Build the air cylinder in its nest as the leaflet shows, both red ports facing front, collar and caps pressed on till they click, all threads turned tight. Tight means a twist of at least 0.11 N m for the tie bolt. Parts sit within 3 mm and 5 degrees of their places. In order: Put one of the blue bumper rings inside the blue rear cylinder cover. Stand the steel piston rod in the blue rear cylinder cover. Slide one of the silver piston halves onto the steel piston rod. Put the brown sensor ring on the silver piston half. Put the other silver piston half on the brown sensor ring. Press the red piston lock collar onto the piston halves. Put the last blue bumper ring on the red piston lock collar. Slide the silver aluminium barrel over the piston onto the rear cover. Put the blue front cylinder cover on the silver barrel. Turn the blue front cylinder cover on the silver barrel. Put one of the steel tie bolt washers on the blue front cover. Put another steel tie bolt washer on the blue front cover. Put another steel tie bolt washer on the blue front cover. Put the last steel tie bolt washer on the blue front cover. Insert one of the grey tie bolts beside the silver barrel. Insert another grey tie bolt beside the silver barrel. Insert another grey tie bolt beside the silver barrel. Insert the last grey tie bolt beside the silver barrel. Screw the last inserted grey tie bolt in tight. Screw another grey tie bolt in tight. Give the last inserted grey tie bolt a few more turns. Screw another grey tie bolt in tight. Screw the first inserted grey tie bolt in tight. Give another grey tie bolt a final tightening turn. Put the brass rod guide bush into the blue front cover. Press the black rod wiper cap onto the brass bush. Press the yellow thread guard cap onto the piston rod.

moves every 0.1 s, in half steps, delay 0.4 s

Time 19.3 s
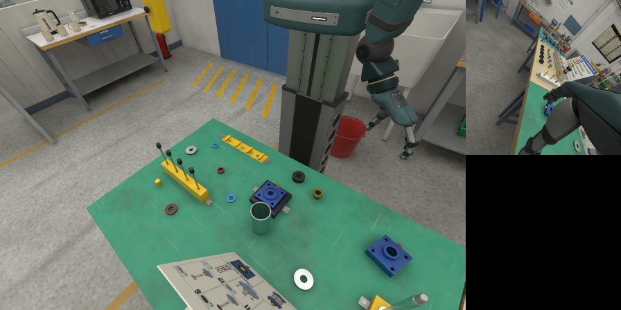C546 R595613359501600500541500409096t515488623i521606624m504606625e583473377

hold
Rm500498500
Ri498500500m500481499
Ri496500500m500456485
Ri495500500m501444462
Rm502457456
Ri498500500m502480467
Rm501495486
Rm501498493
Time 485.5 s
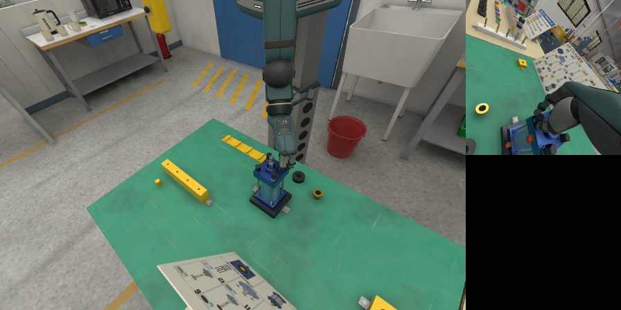C546 R526620348500600500496500400000t507537625i524554625m506545574e525485410

R494500500t507506497i496495498
hold
Rt499495501i497506502
Rt498491501i498510502
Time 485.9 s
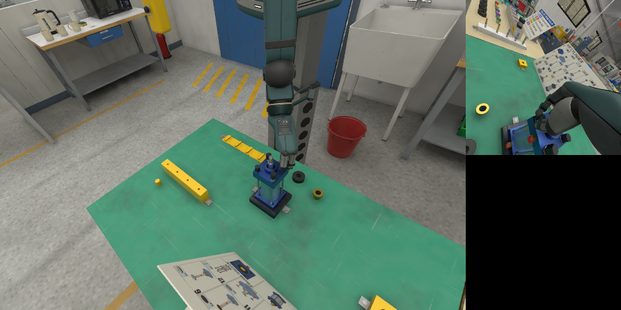C546 R527620348500600500496500400000t512536624i520556625m506545574e525485410

Rt498490501i498512501
Rt495494500i502506500
Rt491499500i507501500
R502500500t487503500i511497500
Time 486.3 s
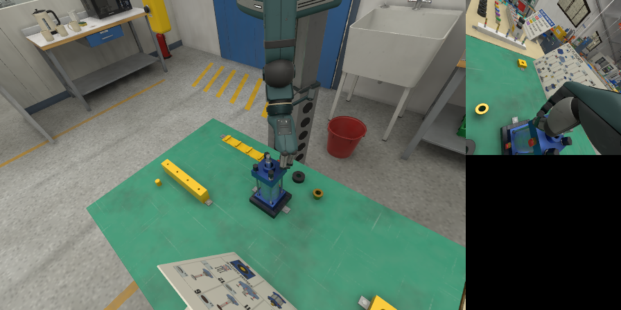C546 R526619348500600500496500400000t518536623i516556625m506545574e525485410

Rt487506500i511494500
Rt493507500i506493500
Rt501509500i500492499
Rt507510499i495490498
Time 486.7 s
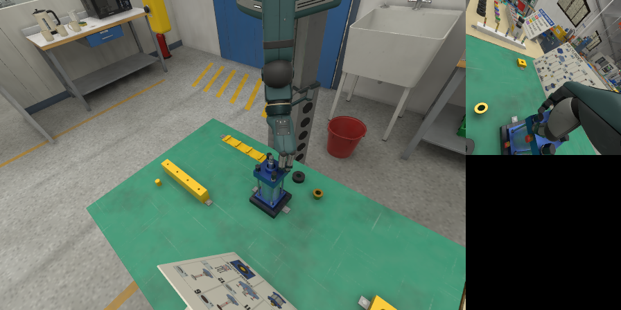C546 R526620348500600500496500400011t511529624i520564626m506545574e524485410

Rt508509499i495491498
Rt508505500i497495499
Rt508504499i497496498
Rt509504499i497496498
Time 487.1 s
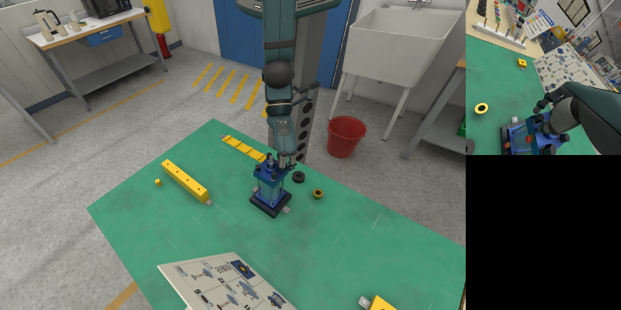C546 R526620348500600500496500400000t503537624i527555625m506545574e524485410

Rt509505498i496496497
Rt508506498i495496498
Rt507506498i495496498
R494498500t508507497i496495498
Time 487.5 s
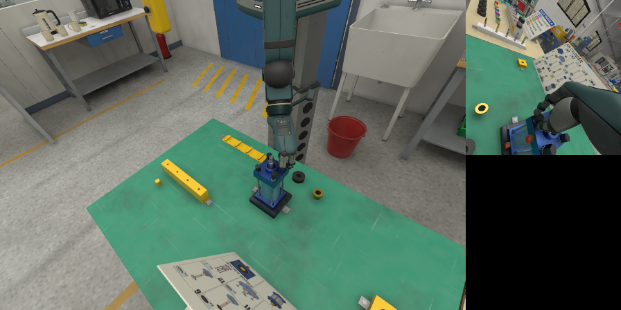C546 R526620348500600500496500400000t506537625i524554626m506545574e524485410

R494500502
hold
Rt498492501i498508501
Rt498489501i498511501
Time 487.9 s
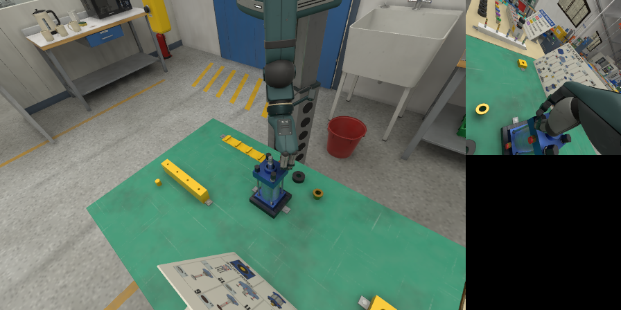C546 R527619348500600500496500400000t513535624i519556625m506545574e525485410

Rt497490501
Rt492496500i504504500
R500500500t488501500i510499500
R502500500t486505500i512495500
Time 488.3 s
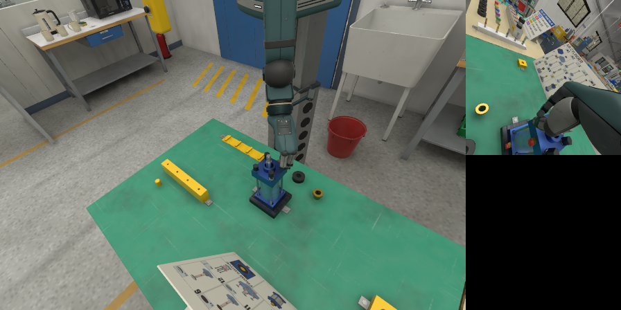C546 R526619348500600500496500400000t518536623i517557625m506545574e525485410

Rt491507500i509493500
Rt498508500i503492500
Rt505510500i497491499
Rt507510499i494490498
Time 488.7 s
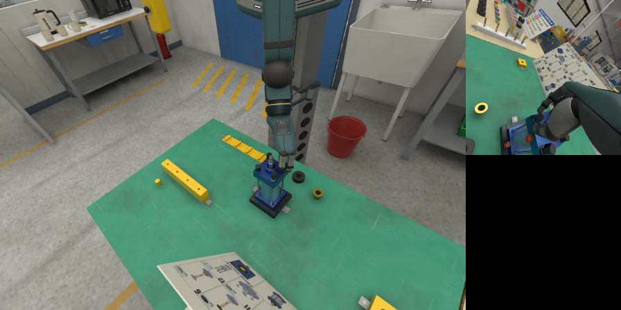C546 R526620348500600500496500400010t509529624i522563625m506545574e524485410

Rt508505500i496494498
Ri497496498
Rt508504499i497496498
Rt508505498i496496498
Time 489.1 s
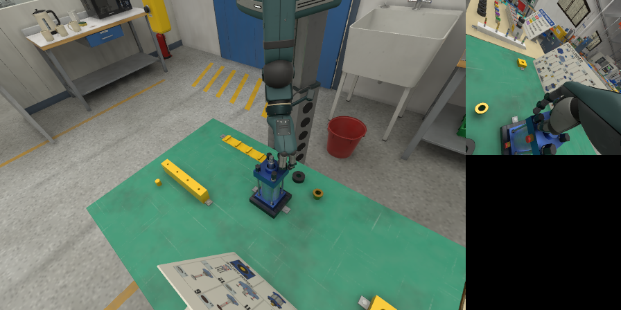C546 R526620348500600500496500400000t504538624i526554625m506545574e524485410

Rt507506498i495496498
Rt507506498i495496498
R496498500t507506498i496496498
R494500500t507507497i497495498
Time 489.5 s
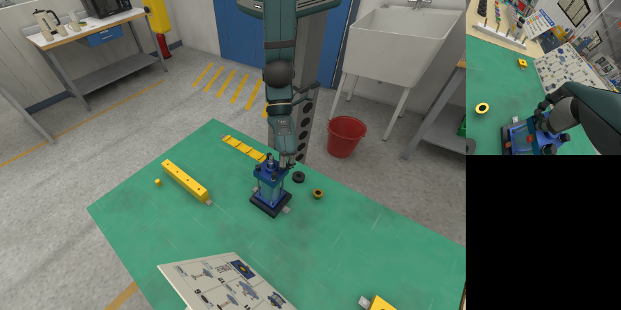C546 R526620348500600500496500400000t509536625i524554625m506545574e525485410

Rt504506497
Rt499494500i498507501
Rt498490501i498511502
Rt498490501
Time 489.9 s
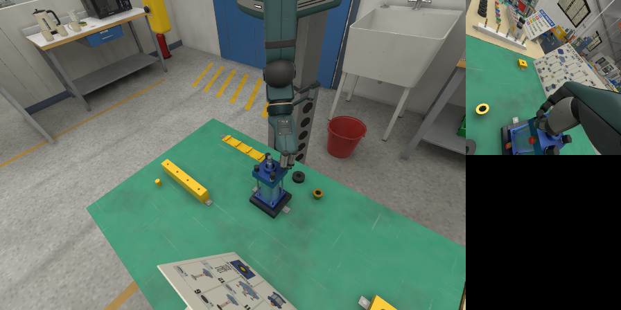C546 R527619348500600500496500400000t515536624i519555625m506545574e525485410

Rt494495501i502505501
Rt490499500i508500500
R502500500t486504500i512496500
Rt488506500i511494500
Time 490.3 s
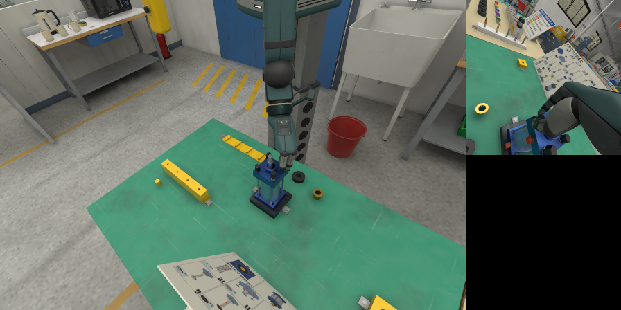C546 R526620348500600500496500400006t518532624i516561626m506545574e525485410

Rt495508500i505493499
Rt502509499i498492498
Rt508510499i495490498
Rt508506499i495493498
